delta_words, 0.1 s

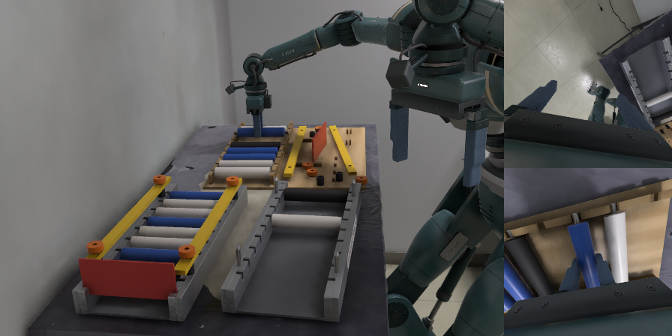R -12 547 1805, 1 100 0, 16 -1 99, 28. L 218 281 741, 1 100 0, -52 0 85, 110. Base. Camera 590, -2 35 94, 100 6 0

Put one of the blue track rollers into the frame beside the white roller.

R right 1 up 38 near 11 close 6 L right 0 B500500500
